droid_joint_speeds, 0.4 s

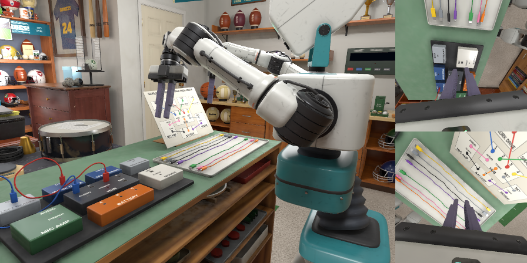R joints 117 34 -103 54 -72 101 -12, 586 -313 226, 7 5 -100, 51 -86 0, 18. L joints 121 2 -113 52 -64 110 -36, 523 116 225, -7 34 -94, -98 -19 0, 21. Torso joints 336. Base. Camera -57 803 380, 52 -82 -23, -84 -54 1

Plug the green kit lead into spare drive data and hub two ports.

[0.00, 0.00, 0.00, 0.00, 0.00, 0.00, 0.00, 0.86, 0.00, 0.00, 0.00, 0.00, 0.00, 0.00, 0.00, 0.84, 0.000, 0.000, 0.000, -0.430]
